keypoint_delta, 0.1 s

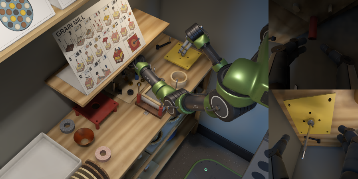R 328 1286 1451, -16 93 32, -63 15 -76, 115, tips 0 -67 145, 12 65 147, -12 65 147. L -56 1336 1363, -5 70 72, -100 0 -7, 31, tips 0 25 145, 12 -23 146, -12 -23 147. Base. Camera 1427, 1 76 65, 100 -1 0

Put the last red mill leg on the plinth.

R500500500500500500500500500t500500500m500500500 L501516499499500501499500501i500500500m500500500 B500500500
